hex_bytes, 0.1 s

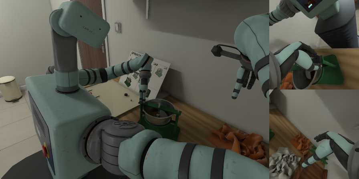R 324 233 406, 0 100 0, 75 0 66, 81, tips 13 -10 103, 18 89 104, 3 89 105. L 41 452 686, -1 100 1, 2 -1 100, 33, tips 13 -16 104, 17 -62 105, 4 -62 105. Base. Camera 629, 0 50 87, 100 0 0

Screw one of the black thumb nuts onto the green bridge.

8087FD7FD80080080000080080080080080080080080080080080480080F7FD5A397B800800800800800800800800800800800800
